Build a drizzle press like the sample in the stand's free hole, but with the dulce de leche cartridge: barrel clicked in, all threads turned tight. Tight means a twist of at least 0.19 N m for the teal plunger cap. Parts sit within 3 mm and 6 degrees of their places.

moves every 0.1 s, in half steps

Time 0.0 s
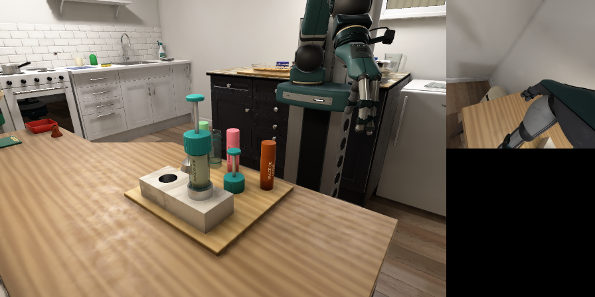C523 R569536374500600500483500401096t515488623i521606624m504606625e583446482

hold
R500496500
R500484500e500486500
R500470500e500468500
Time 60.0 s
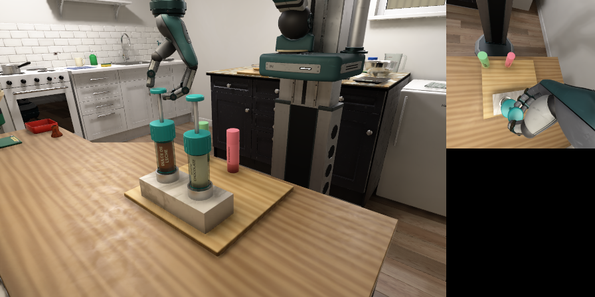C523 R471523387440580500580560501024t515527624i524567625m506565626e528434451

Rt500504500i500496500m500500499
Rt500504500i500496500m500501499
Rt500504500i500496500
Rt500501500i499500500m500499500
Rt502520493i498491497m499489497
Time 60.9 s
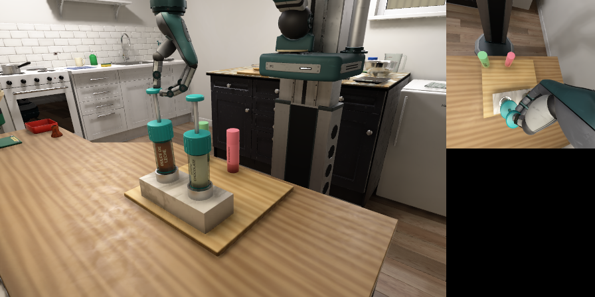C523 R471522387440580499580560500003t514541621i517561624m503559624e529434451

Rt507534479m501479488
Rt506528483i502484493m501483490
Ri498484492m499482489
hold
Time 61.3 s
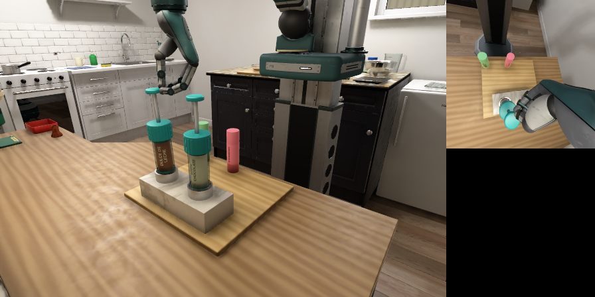C523 R471521387440580500580560500000t515549618i520556623m505557624e529433451

Rt504516491i500491495m500489492
Rt501493502i504503500m501504498
Rt500473507i503515502m501515501
Rt500469507i503518502m500517501
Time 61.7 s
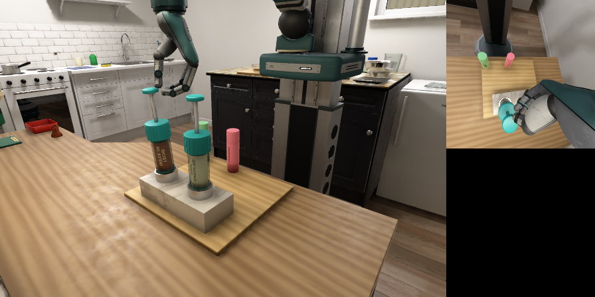C523 R471522387440580500580560500003t515542620i522560623m506561623e529434451

Rt500470504i502515502
Rt500483501
Rt500496500
Rt500503500
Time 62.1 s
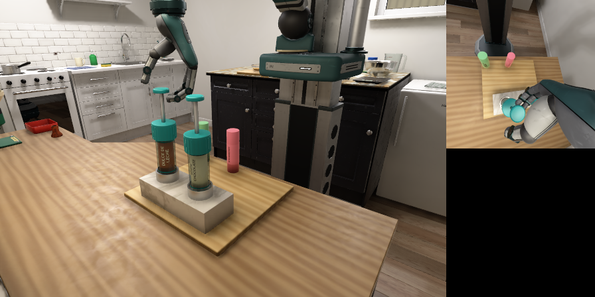C523 R471523387440580500580560501045t515514624i524574625m506575625e528434451

Rt500505500
hold
R500496500
R500494500
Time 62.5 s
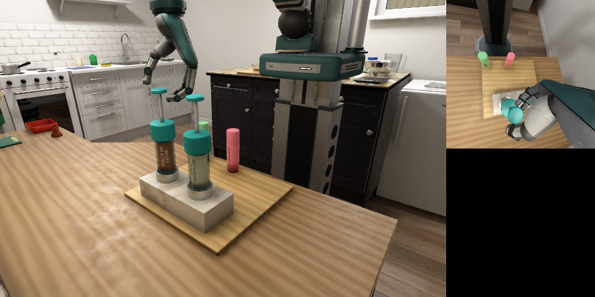C523 R471523387440580500580560501041t515519624i524574625m506575625e528434451

hold
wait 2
Rt500505500i500495500m500496500
hold
Ri500495500m500496500
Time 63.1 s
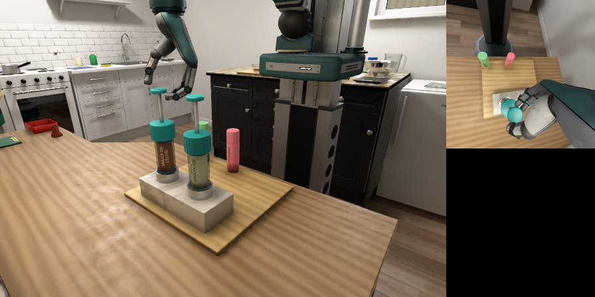C523 R471522386440580500580560501032t516523624i524570625m506571625e528434451

Rt500504500i500495500m500496500
Rt500504500i500495500m500496500
Rt500504500i500495500m500496500
Rt499504500i499500500m500496500
Rt499505500i500501500m500496500
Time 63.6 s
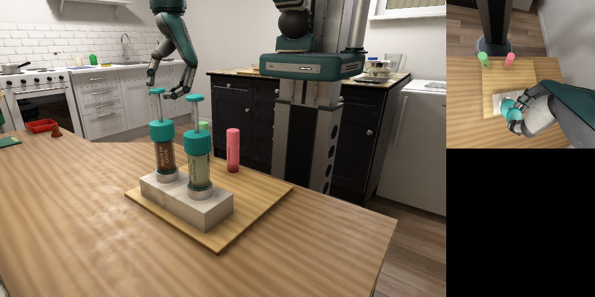C523 R471522386440580500580560501025t516527624i524566626m506567625e528434451

Rt500505500m500496500
Rt500505500m501500500
Rt500505500m500501500
Rt500505500
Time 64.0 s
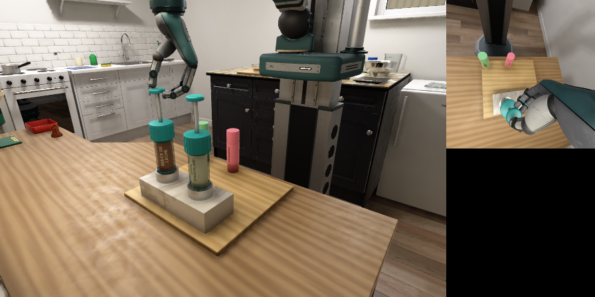C523 R471522386440580500580560501018t515533625i524567626m507566625e528434451

Rt500505500
Rt500505500
Rt500506498i499495499m500496499
Rt503524489i498486496m500487495
Rt506539477i497477492m499478490
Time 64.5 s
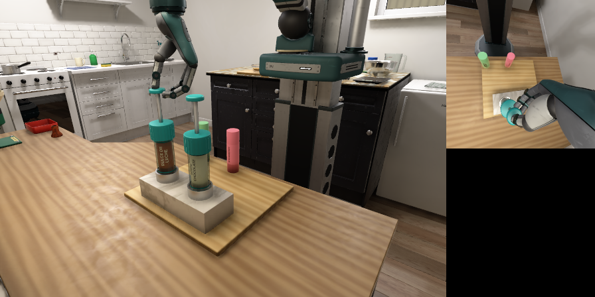C523 R471522386440580500580560501011t515539624i524565625m506565625e528434451

Rt507542471i497475489m499476487
Rt507540473i496475489m498476487
Rt506533479i496482492m500483491
Rt506527483
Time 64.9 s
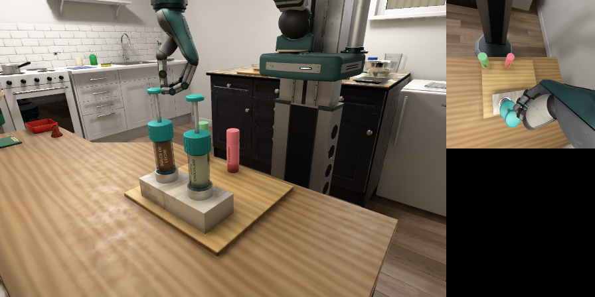C523 R471521387440580500580560500000t515556616i523557623m504559624e529433451

Ri497483492m499481488
Rt505515489i497487494m502489493
Rt505513491i497487495m501496499
Rt500478513i501507505m502512510
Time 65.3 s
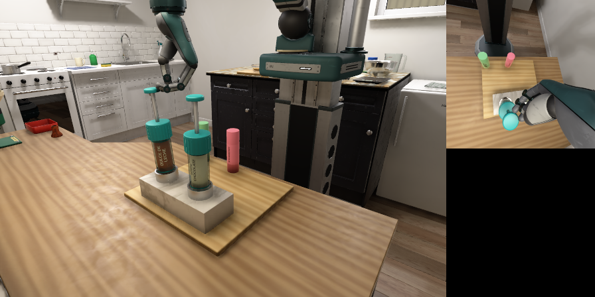C523 R471522387440580500580560501000t518565612i525552622m505545617e528434451

R501498502i500505504m501509509
Ri499501503m501507507
Ri498496501m501504506
Ri498495500
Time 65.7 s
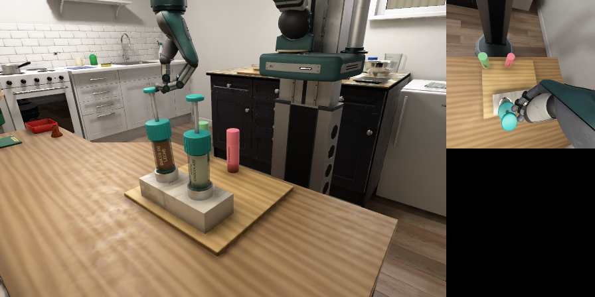C523 R471522387440580500580560501000t517561617i525556626m505544621e529433451

Rt498484505i499497499m501507503
R500500500t497486504i499497499m500507502
R500502500i499497500
R499508498i500498501
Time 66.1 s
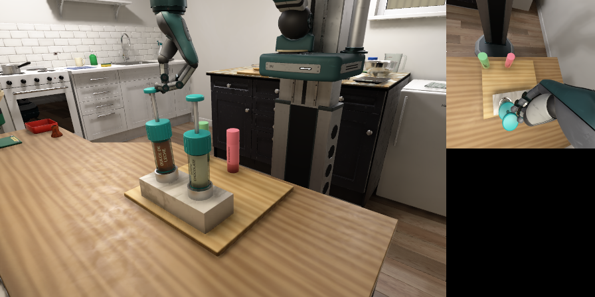C523 R471522387440580500580560501000t517559616i526554626m505543620e529434451

R499514498500506500500t497487504i500499500m500508504
R501516498500522500500t497488504m500509505
R498514494500546500500t497489503m500510505
R497506490500572500500
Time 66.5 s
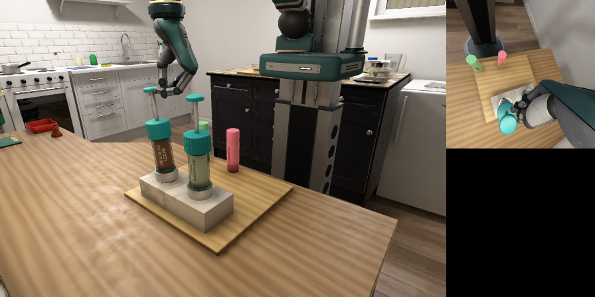C523 R471525386442580515577560480000t516555616i526553627m505542618e528436449

R497502488500588500500t496490503i500500499
R493500489500596500500t496490503i501501500
R489500491500598500500t496490503m499511506
R488500493498600501500i501502500
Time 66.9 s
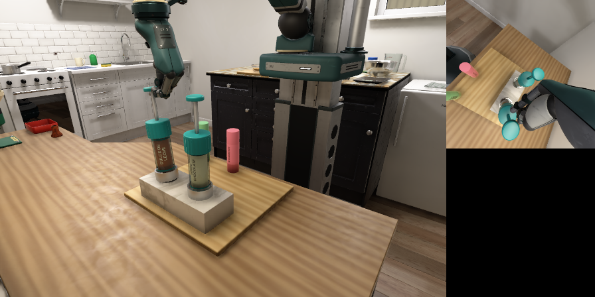C523 R470525385467580550544560434000t516554616i527552626m505541617e524444446

R488502495498602501500t495490504
R487500497500602500500
R485500498500600500500i501503500m499512507
R486502502500600500500t495481505i502502501m499516508
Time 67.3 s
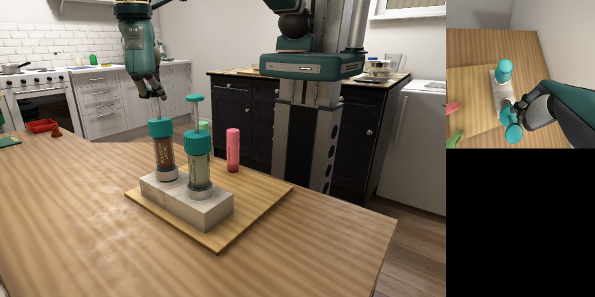C523 R469525385511580559485560422000t516553616i527552626m505541617e520450445

R487500506500602500500t494481504
R488500508500604500500
R490500509500602500500t495486502i500501500m499509503
R492504510498600501500t499493502i499499500m500504501
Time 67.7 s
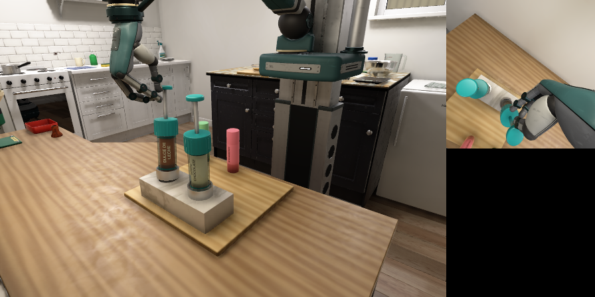C523 R468525386547579539439561449004t511537619i528554627m504557625e517448448

R493504512499600502500t501493502i498498500m501503500
R495506514500600500500t503507498i496491497m501495497
R499506513500598500500t505526489i493483493m500485492
R502504514500598500500t508541477i491477487m499478487
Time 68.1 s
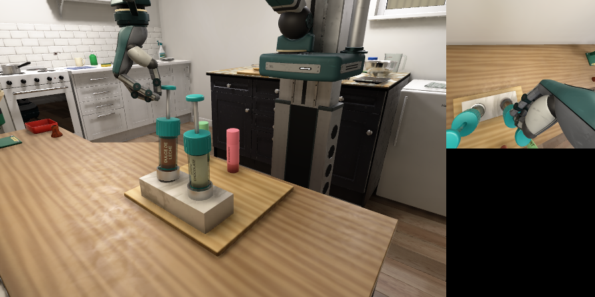C523 R468526387560580496420560505000t513541618i525545624m504553622e518441453

R504500514500596500500t506532481i493484491m500483490
R506500513500596500500t504521488i496490494m500488493
R507500511500594500500t502514491i498491496m498491495
R508500508500594500500t500509494i500494498m498494498
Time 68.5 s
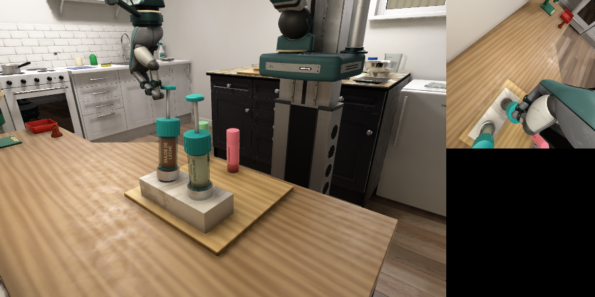C523 R468527388538580453449560562000t511548616i519543623m503550620e522434456

R510500508500586500500t501504497i503497499m499497501
R509500504500568500500t501497500i505502501m502501503
R507500502500546500500t499490502i503506502m501504503
R502500501502522499500t498486503i503509503m501507504
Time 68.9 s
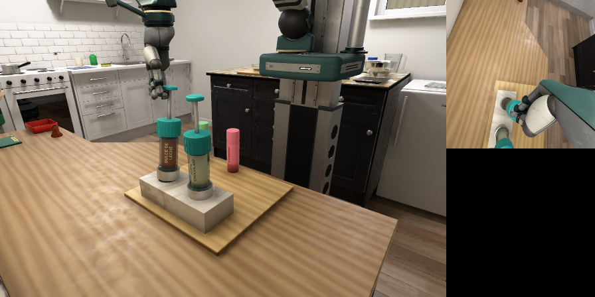C523 R469526388514580441481560578000t513545616i524544624m504550622e525430458

R500500500502506499500
Rm501503502
R500500500500500500500t501510497i499497499m500494497
Rt505530488i495487494m500484491
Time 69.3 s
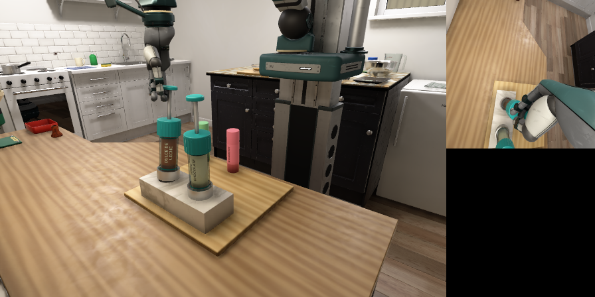C523 R469527388513580441483560578000t512539618i525546624m505552624e525430457

Rt508541477i493481489m499479486
Rt506532481i494485491m498484489
Rt505525484i497491495m498486491
R498500501t503511494i502502501m498496497
